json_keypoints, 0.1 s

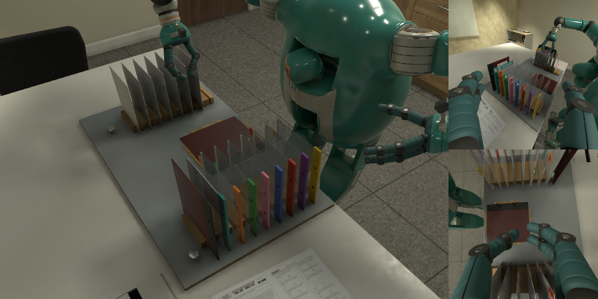R 390 -254 286, 5 47 -88, 99 -14 -2, 12, tips 0 -15 145, 12 14 146, -12 14 146. L 328 334 403, 40 -87 -27, -89 -44 9, 126, tips 0 75 145, 12 -74 147, -12 -74 147. Base. Camera 992 633 947, -48 -57 -67, -76 65 0
{"right": {"points": [384.1, -310.6, 392.0, 374.4, -251.7, 286.7, 406.0, -256.3, 286.1], "thumb": [0.0, -15.1, 144.9], "index": [11.5, 14.1, 146.5], "middle": [-11.5, 13.8, 146.4]}, "left": {"points": [279.7, 439.1, 435.2, 262.9, 302.0, 409.2, 393.4, 366.4, 396.2], "thumb": [0.0, 75.1, 145.4], "index": [11.5, -74.1, 146.5], "middle": [-11.5, -74.1, 146.5]}, "base": [0.0, 0.0, 0.000]}

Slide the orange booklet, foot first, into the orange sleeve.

{"right": {"points": [357.7, -353.0, 389.0, 346.9, -294.8, 283.4, 378.7, -299.1, 282.6], "thumb": [0.0, -15.2, 144.9], "index": [11.5, 13.9, 146.4], "middle": [-11.5, 13.6, 146.3]}, "left": {"points": [279.9, 439.4, 435.1, 263.1, 302.3, 409.0, 393.6, 366.7, 396.1]}}
